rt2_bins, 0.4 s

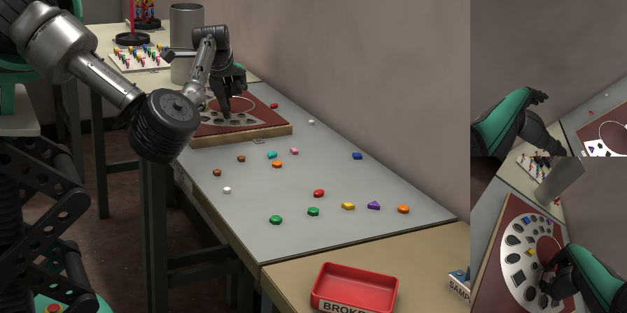R 495 -38 46, 19 -9 -98, 48 87 1, 11, tips 15 27 125, 16 61 126, 6 44 68, -10 41 61, -21 40 55. L 587 119 370, 0 0 -100, -100 0 0, 96, tips 15 12 123, 21 -106 124, 4 -106 125, -13 -107 122, -28 -104 102. Base. Camera -35 -1288 563, 37 83 -42, 92 -39 3

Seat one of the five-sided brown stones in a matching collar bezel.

0 120 94 143 133 136 141 206 128 126 128 127 134 128 128 128 130 128 129 129 128 127 130 128 128 128 128 128 128 0 128 128 128 128 128 128 128 128 128 128 128 128 128 128 128 128 128 128
